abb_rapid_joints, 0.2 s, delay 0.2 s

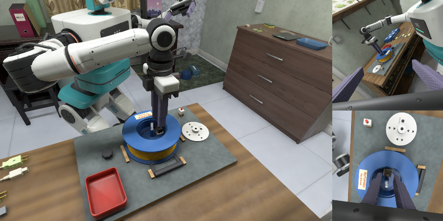R joints 107 49 -90 87 -80 104 -12, 496 -296 897, 0 0 -100, 78 -63 0, 31. L joints -2 73 40 109 -29 87 -72, 322 271 1068, 12 -96 -26, -91 0 -42, 128. Torso joints 194. Base. Camera 676 -695 1282, -29 73 -62, 92 40 4
T_ROB_R: MoveAbsJ [106.8,49.4,-89.7,87.0,-79.5,103.6,-11.9], vmax, fine, tool0;
T_ROB_R: g_MoveTo 30.8;
T_ROB_L: MoveAbsJ [-1.9,73.2,39.9,109.3,-28.7,86.6,-72.3], vmax, fine, tool0;
T_ROB_L: g_MoveTo 128.0;
Set_torso [194.2];
Set_base [0.0,0.0,0.0];

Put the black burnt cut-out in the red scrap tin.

T_ROB_R: MoveAbsJ [103.6,50.4,-90.5,89.2,-81.3,100.3,-11.5], vmax, fine, tool0;
